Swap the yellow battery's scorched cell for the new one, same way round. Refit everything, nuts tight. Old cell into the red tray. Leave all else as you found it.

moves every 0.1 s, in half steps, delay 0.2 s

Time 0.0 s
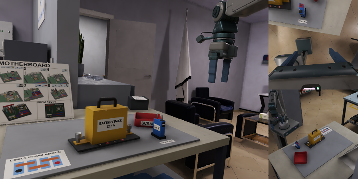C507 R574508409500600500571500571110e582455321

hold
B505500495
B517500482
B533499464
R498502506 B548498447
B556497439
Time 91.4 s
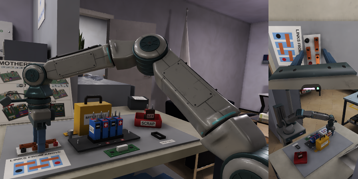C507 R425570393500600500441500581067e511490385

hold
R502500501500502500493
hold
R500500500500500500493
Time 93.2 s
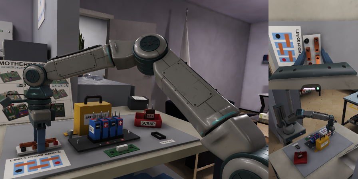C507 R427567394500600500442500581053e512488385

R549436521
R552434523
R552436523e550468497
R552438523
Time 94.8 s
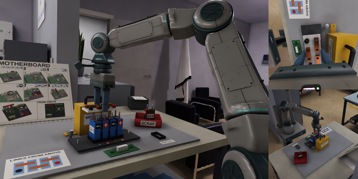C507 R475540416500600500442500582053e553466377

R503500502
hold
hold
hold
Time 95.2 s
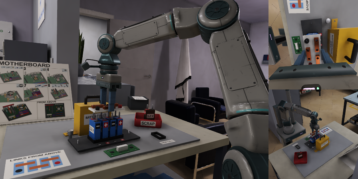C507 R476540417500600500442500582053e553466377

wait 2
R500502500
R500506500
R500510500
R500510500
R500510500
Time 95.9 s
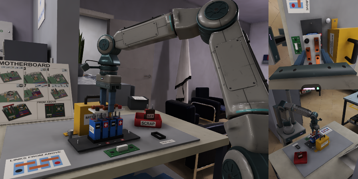C507 R476542417500600500442500582053e553466377

R500508500
R500508500
R500508500
R500510500
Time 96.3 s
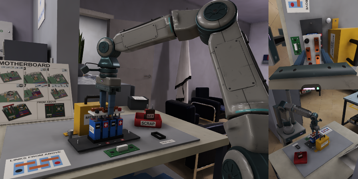C507 R476544417500600500442500582053e553467378

R502512501
R502512501
R502510501
R500510500
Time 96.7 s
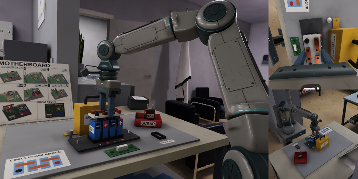C507 R476546417500600500442500582053e553467379

R500510500
R500510500
R500510500
hold
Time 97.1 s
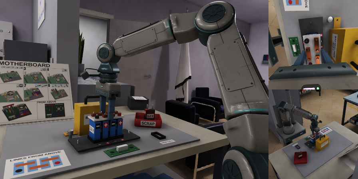C507 R476548417500600500442500582053e553467379

hold
R500500500
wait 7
R500500500500500500513
hold
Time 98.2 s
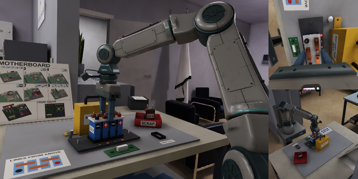C507 R476549417500600500442500582053e553467380

hold
hold
R500492500
R501484498
R502466497
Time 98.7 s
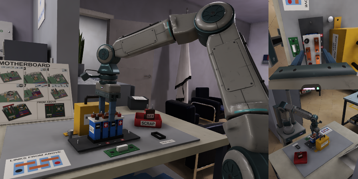C507 R476549417500600500442500582066e553467379

R508454491
R527460467
R548478443500500500493
R560502429
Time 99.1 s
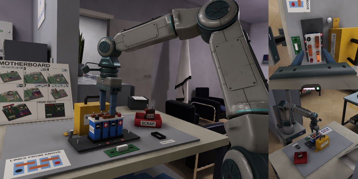C507 R478541415500600500442500582066e555464374

R557526433
R543558450499500497493
R530578467
R521576480498500499493e505504513
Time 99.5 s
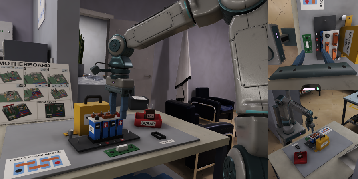C507 R490548401500600500442500582052e559457357

R514562486e505506518
R511542488500500500493e503504514
R506526492
R502512497500500500493
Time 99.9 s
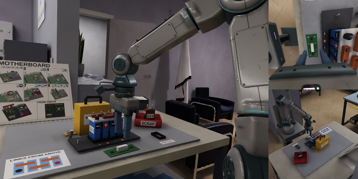C507 R493559398500600500442500582038e560458360

hold
R500500500500500500495
hold
hold
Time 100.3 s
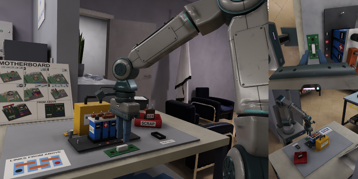C507 R493560397500600500442500582026e560458361

hold
R501506503
R499514502
R499528502
R500534500
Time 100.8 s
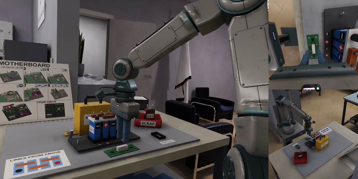C507 R493561398500600500442500582026e560458362

R500532500
R500522500
hold
hold
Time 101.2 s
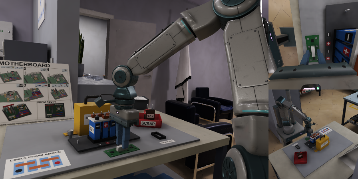C507 R493568398501600500442501582026e559460366

R500500500
R500500500500498500496
hold
R500500500500500500496
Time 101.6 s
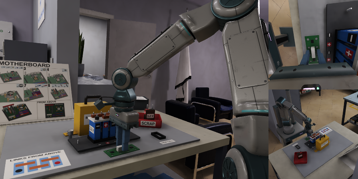C507 R493568398500600500442500582024e558460366

hold
R500500500500500500496
hold
R500500500500500500496
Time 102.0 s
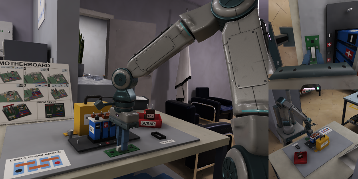C507 R493568398501600500442501581014e558460366

hold
R500500500500500500497
hold
hold
hold
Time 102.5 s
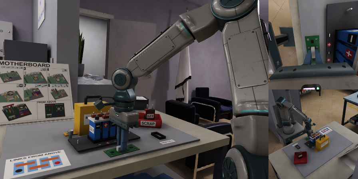C507 R493568398501600500442501581012e558460366

R500490500
R498476503
R493454510
R486434517
R479412524
R472400531
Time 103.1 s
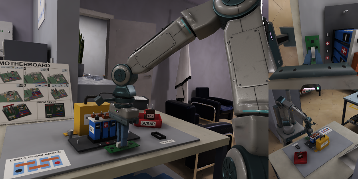C507 R492562399500600500442500581012e559459363

R463400540
R458414549
R453448555499502502500
R452482557
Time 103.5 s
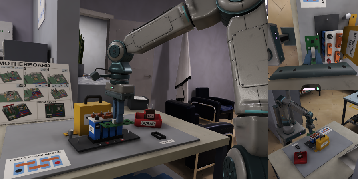C507 R484540407500600500442500581012e558459364

R462502546e478532562
R475506529e485522540
R489502512e493510517
Re498504503
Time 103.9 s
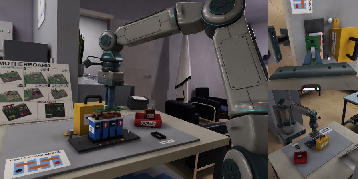C507 R477538416500600499442501582012e553465376

hold
hold
hold
hold
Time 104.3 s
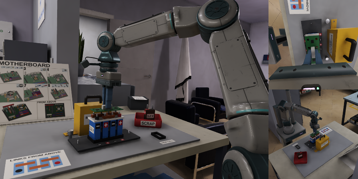C507 R476538417500600499442500582012e553466376

hold
R500502500
R500506500
R500510500
R500512500
R500510500
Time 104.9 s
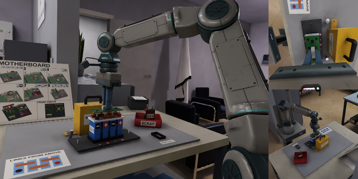C507 R476540417500600499442500582012e553466377

R500510500
R500510500
R500510500
R500508500
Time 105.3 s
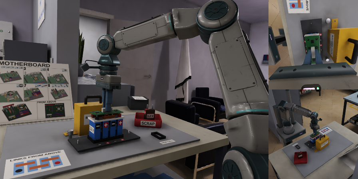C507 R476542417500600500442500582012e553466377

R501506498
hold
hold
R500502500500500500500
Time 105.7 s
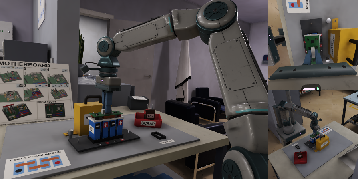C507 R476543417500600500442500582012e553466377

R500502500500500500514
hold
hold
hold
hold
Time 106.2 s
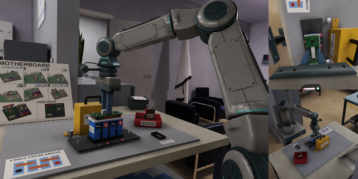C507 R476543417500600500442500582026e553466377

hold
R499492502
R498482503
R491470513
R481464528
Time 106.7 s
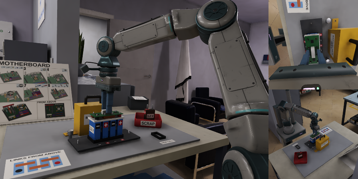C507 R476541417500600500442500582026e553466377

R468458548
R458458563
R450462570
R449470572
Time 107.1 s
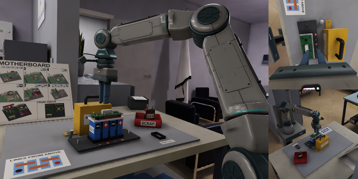C507 R469532428500600499442501582026e547471383

R454480565
R464490553
R475496537
R485498522
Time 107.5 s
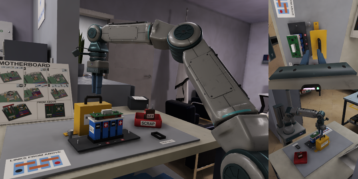C507 R461529439500600499442501582026e534481391

R493498510
hold
R502500501
hold
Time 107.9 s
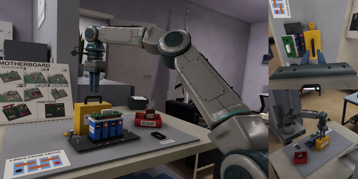C507 R459528442500600500442500582026e530484393

hold
hold
R500506500
R498516499
R498530499500498500500
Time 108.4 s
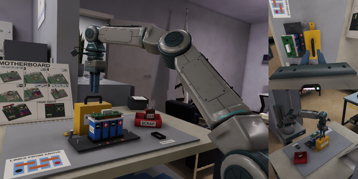C507 R459529442500600500442500582026e531484393

R500538500
R502534501
R500524500
R500512500e507504507
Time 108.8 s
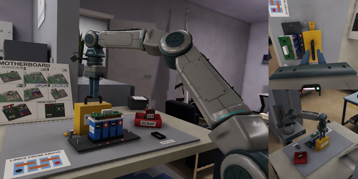C507 R459536442500600500442500581026e532484394

R500504500
hold
R500500500500500500493
hold
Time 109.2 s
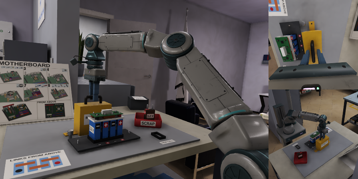C507 R459537442500600500442500581026e533485395

R500500500500500500493
hold
R500500500500500500496
hold
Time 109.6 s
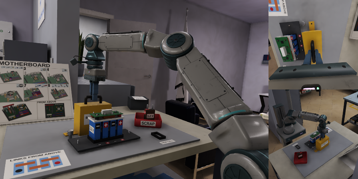C507 R459537442500600500442500581012e533485395

R500500500500500500496
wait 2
R500490500
R501480498
R504460493
R509442487
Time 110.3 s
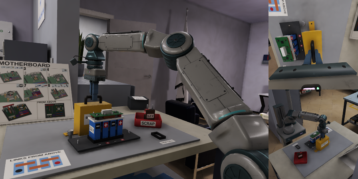C507 R459536442500600500442501581011e532485394

R518422473
R525412463
R531404458
R532408452
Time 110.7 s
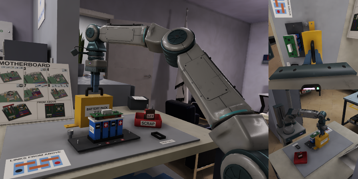C507 R461524438500600500442500581011e534479389

R538424444
R545444436
R547468438e558454450
R540488445e553462454
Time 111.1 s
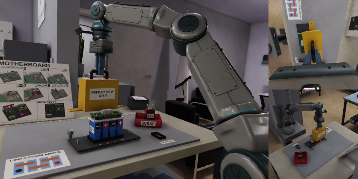C507 R470506426500600500442500581011e541470380

R527500460
R517502475
R508500488
hold
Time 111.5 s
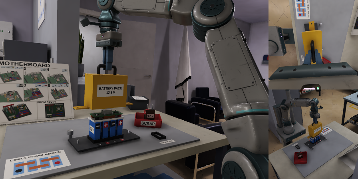C507 R476504417500600500442500581011e549464372

hold
hold
hold
R502506501
R502516501
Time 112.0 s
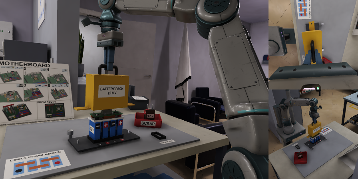C507 R476504417500600500442500581011e550464372

R502532501
R502544501
R500550500
R500552500
